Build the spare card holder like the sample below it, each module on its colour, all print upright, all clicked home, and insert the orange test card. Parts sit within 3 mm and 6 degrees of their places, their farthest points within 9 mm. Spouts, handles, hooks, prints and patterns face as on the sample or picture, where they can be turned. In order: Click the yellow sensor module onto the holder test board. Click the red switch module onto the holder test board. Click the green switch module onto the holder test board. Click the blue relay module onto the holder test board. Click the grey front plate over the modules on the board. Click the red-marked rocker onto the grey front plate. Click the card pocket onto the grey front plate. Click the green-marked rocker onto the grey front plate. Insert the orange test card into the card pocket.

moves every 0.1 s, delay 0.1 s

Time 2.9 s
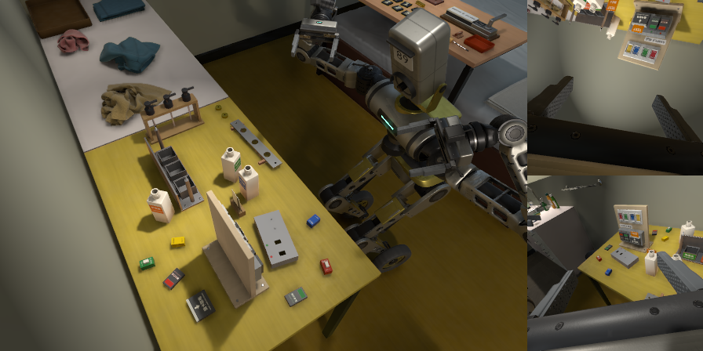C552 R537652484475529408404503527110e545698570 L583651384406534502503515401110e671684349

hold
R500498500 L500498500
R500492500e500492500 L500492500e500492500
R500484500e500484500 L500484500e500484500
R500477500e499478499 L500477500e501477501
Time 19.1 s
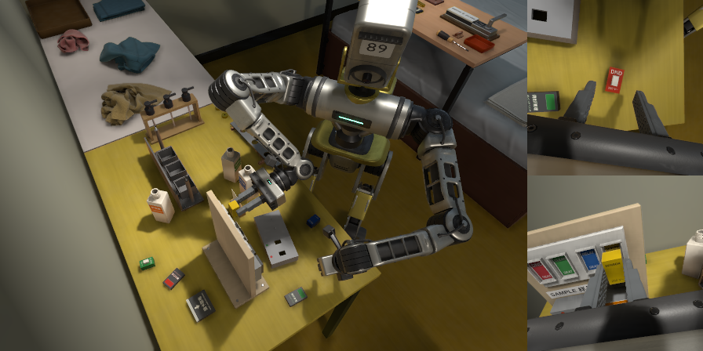C552 R479696372416517448448500585023e477638425 L548736349492594533597500524052e619694356

R497500498
R493500496
R493500496
R494500497
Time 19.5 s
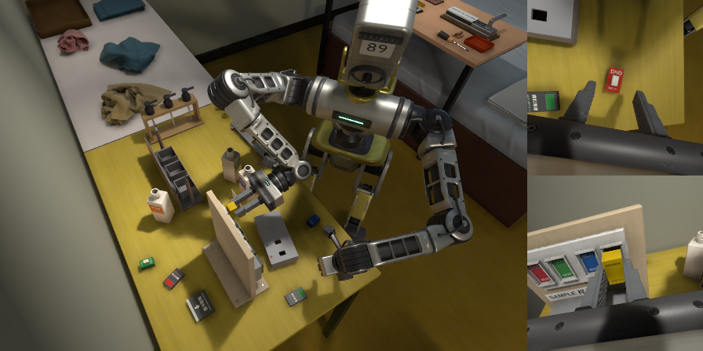C552 R477696371416518448448500585023e477638426 L548736349492594533597500524052e619694356

R495500497500500501500
R494500497
R493501495
R490501494 L500501500
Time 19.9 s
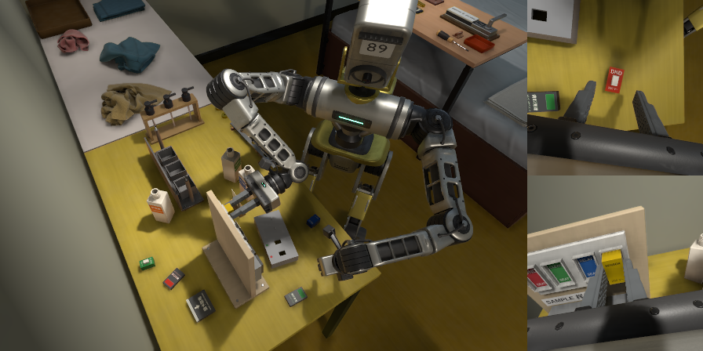C552 R475696370416517448447500585023e476638427 L548735349492594533597500524052e619694356

R487501492e498498504 L499507502
R484502490 L497514503
R483502490 L496518504
R484502490 L496520505
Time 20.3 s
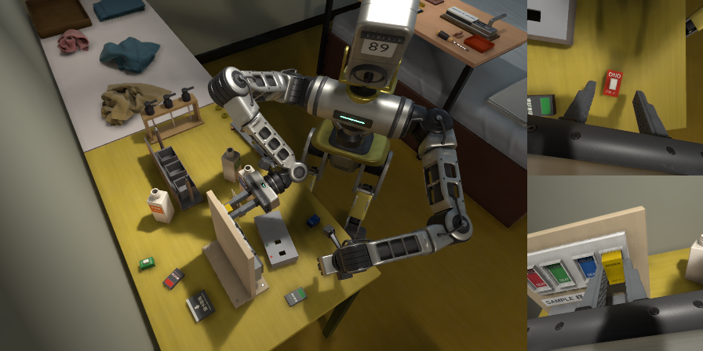C552 R475696370416517448447499585023e476638427 L548740351492594533597500524052e619696357

R489501493 L497519505
R495501497 L497514503500500500481
R498500499 L498509501
R501500501500500500500 L499504500
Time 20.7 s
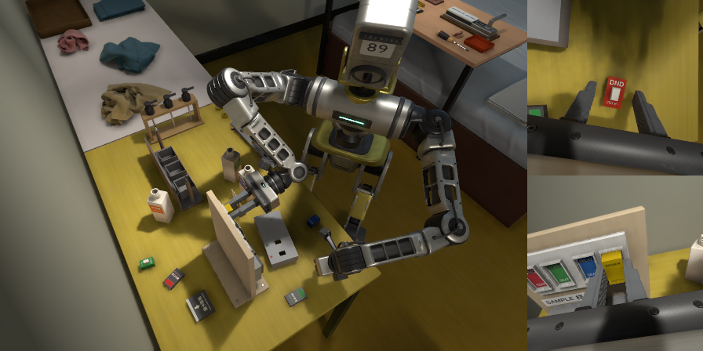C552 R475696370416517448447500585023e476638427 L547746353491594533597500524033e619699358

R501500501
hold
L500500500500500500467
hold
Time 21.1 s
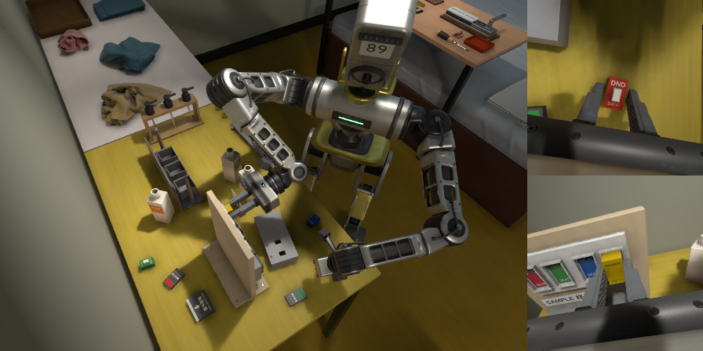C552 R475696370416517448447500585023e476638427 L547746353491594533597500524023e619699358

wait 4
R499500500
R498500499500500500510
R497500499500500500505
hold
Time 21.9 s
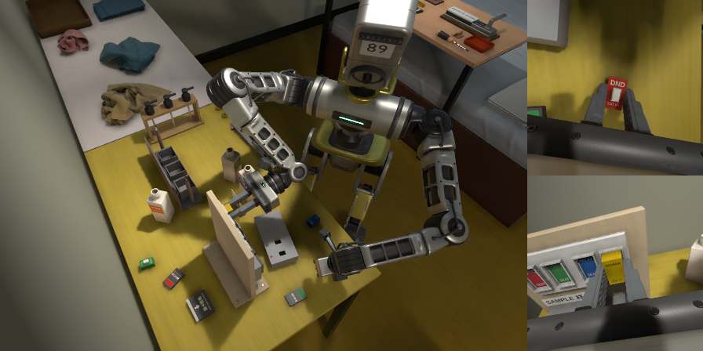C552 R475696370416517448447500585033e476638427 L547746353492594533597500524023e620699358

hold
hold
hold
R511500506 L500487500500500501500
R521498512500500499500 L499476500500499503500
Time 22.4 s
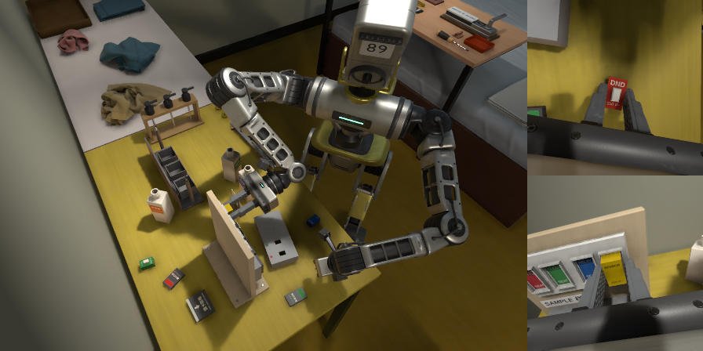C552 R476696370416517448447500585028e476638427 L547744353491594533597501524023e620698358

R520489510501500494500 L497477499498498508500
R513480503503500488524 L495484499498496513500
R503474498504501484500e487482530 L494489498498495517500
R494472494505501482500 L493491498499494518500
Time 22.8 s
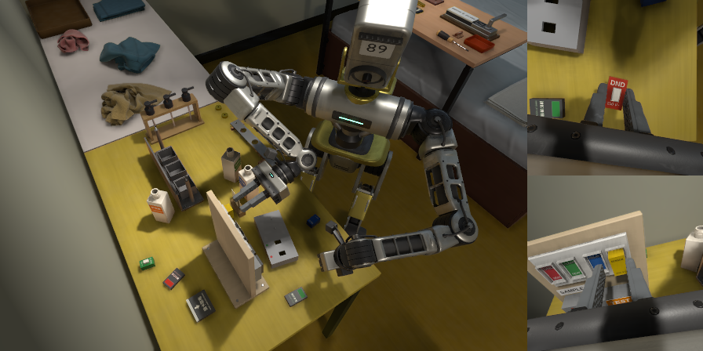C552 R482690373419529449447504585045e476635430 L545737352476592530595515528023e624697357

R486471491505501482500 L492491497501494518500
R480471491505500482500 L492491497502493518500
R473473491505500483500 L492491497503493518500
R467476491505500483500 L491490497504493518500
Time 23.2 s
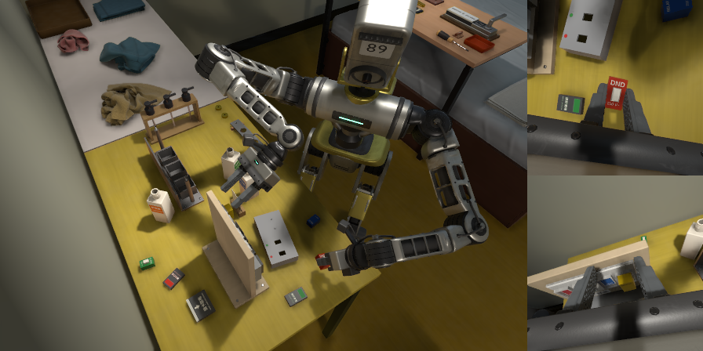C552 R474676369432556454451512586052e465632448 L541732351447580527582542539023e637703361

R460485492506500484500 L490489496506493518500
R455494493506500486500 L490488495507493517500
R453507494506501488500e489512509 L490487495508494516500
R453517495506501489500 L489486495508493516500
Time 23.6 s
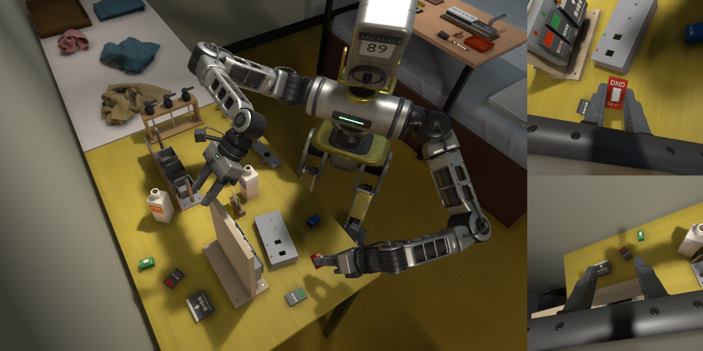C552 R455673366446574460455515588052e459637455 L537727349426561528565556551023e641708365

R456528496506501492500 L488485495509493516500
R460535497506501494500 L488483495510493515500
R465540496505501495500 L488482495511493514500
R469543496505501496500 L487481495511493514500
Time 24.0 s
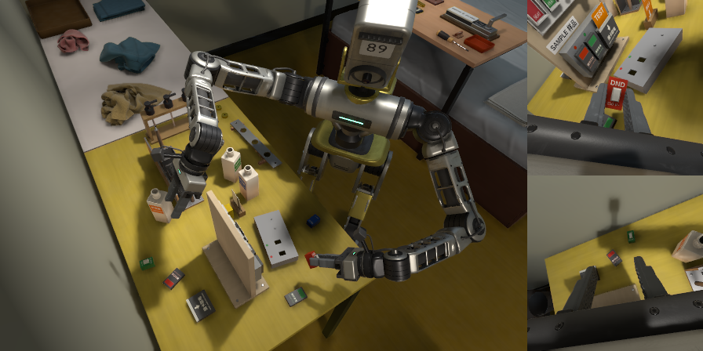C552 R437687364454583468458512590052e455645454 L532720347411538526545560566023e641714368

R472545496505502498500 L486481495512493514500
R475547495504502499500 L486481495512493514500
R478548494504502500500e501516482 L485480495512493513500
R480548493504502500500 L485479496513493512500
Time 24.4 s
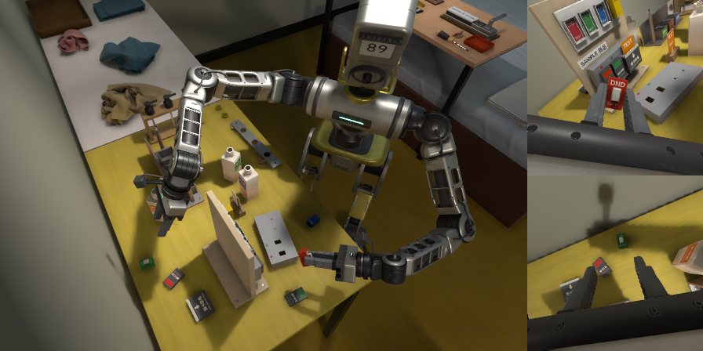C552 R426708362456586475461506592052e454653447 L526711345403515521526554580023e638720371

R482547493504502501500 L485479496513493512500
R484546493504502501500 L484480497513492512500
R486540493502501501500 L484480498513491512500
R489533494501501501500 L484481500512491512500
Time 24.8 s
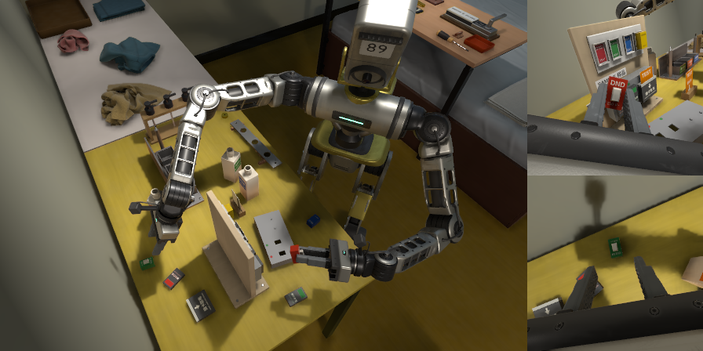C552 R419728359454587481463501593052e456663438 L519702343401494510507539592023e633725374

R490525495 L484483501512490511500
R492518496 L484485502512489511500
R495509498 L484487503511488510500
L484490504510487509500
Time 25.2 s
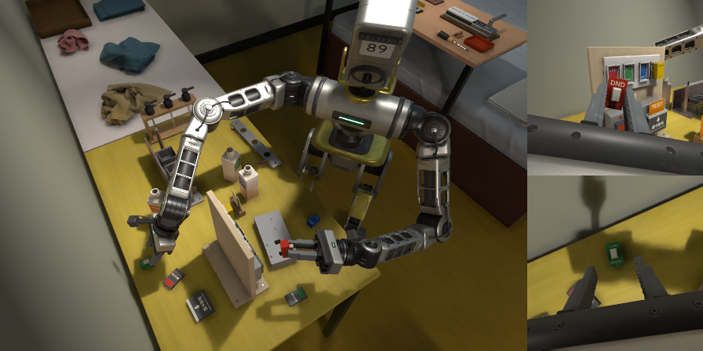C552 R415736357454587482463500593052e458668435 L513696344402479494489524596023e629728377

L484491507509487509500
L486494507509486509500e496481481
R500500500 L488498506507484508500e489486487
L488502504506483506500e480499498
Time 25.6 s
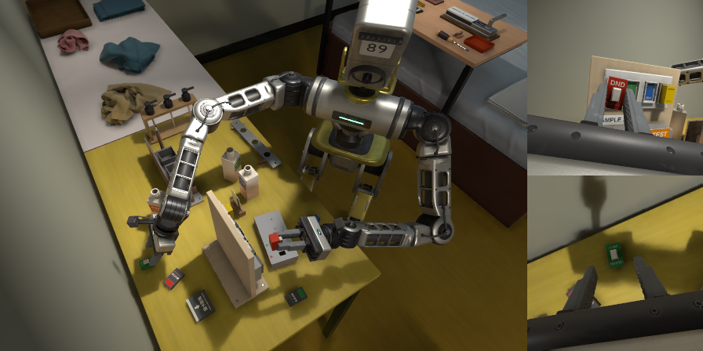C552 R415736357454587481463500593052e458668435 L505693347411468468464507593023e625723372

L486504504504485504500e474507506
L484506501503488502500
L483503496502492502500
L484502493
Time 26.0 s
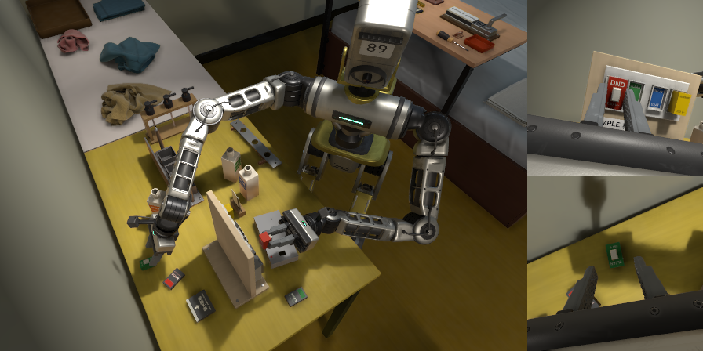C552 R415736357454587481463500593052e458668435 L499695347420466451448500585023e614726375

L491501495500499500500
hold
L500499500
hold
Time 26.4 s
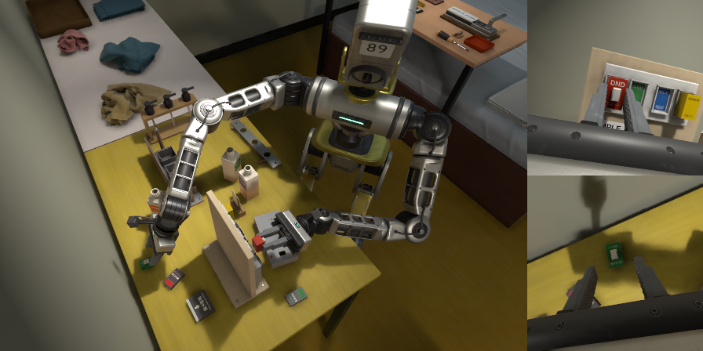C552 R415736357454587481463500593052e458668435 L496695346420466450447500585023e611726376

L499500499
L496501497
L494501495
L493500495
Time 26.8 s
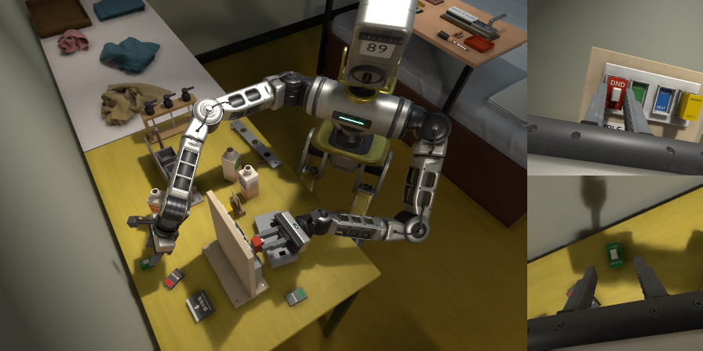C552 R415736357454587481463500593052e458668435 L495695345420466451447500585023e611726376

L494500496
L495500497
L495500496
L492499495
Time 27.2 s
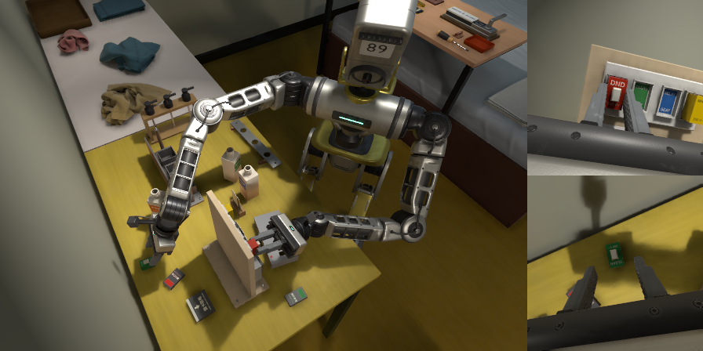C552 R415736357454587481463500593052e458668435 L492695343420466451447500585023e607725376

R499501500 L490498494
R496507498 L487497491500500499500
R492515496501500500500 L484496489e486490495
R490520495 L483496488
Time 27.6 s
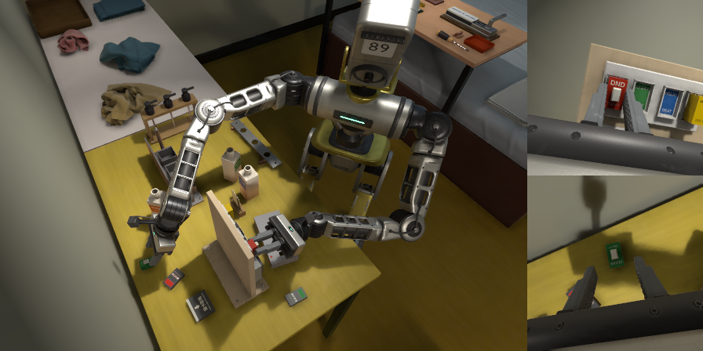C552 R415737357453586482463500593052e459670433 L492695343420466450447500585023e606725376

R498504499 L497503498 B500500500
hold
R501496501
hold
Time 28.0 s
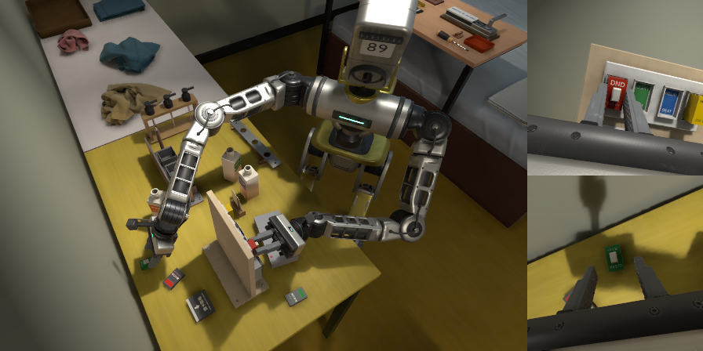C552 R414738357453587482463500593052e459670433 L492695343420466450447500585023e607725376

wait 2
L497502499
L498502499
L499502500
L500501500
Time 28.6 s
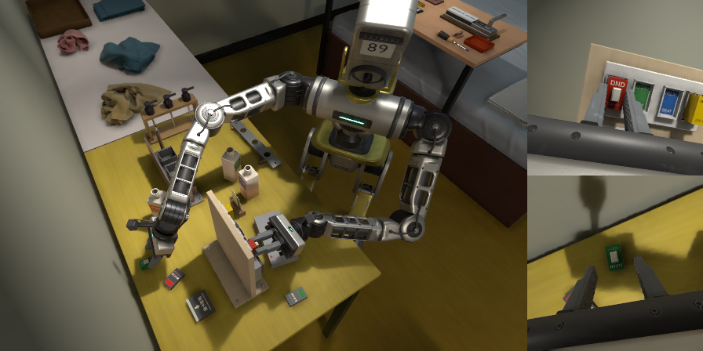C552 R414738357453587482463500593052e459670433 L492695343420466450447500585023e607725376

R497505499500500500481
R490517496 L501501501
R486525495
R491517496
